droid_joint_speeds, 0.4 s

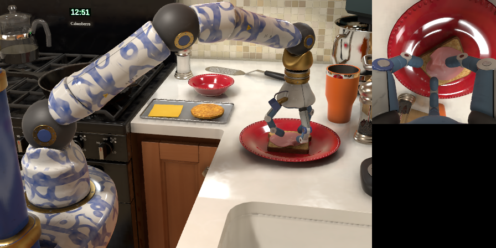R joints 69 49 30 65 -24 71 -75, 410 -467 955, 0 -1 -100, 82 57 -1, 45, tips 0 -30 133, 27 16 133, -26 15 133. Torso joints 523. Base. Camera -820 -628 1539, 86 31 -41, 33 -94 -3

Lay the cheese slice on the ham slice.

[-0.09, -0.23, 0.06, 0.19, 0.06, 0.08, 0.03, 0.74, 0.000, 0.007, 0.000, -0.009, -0.006, 0.000, 0.010, -0.006, 0.000, 0.000, 0.000, 0.000, 0.000]
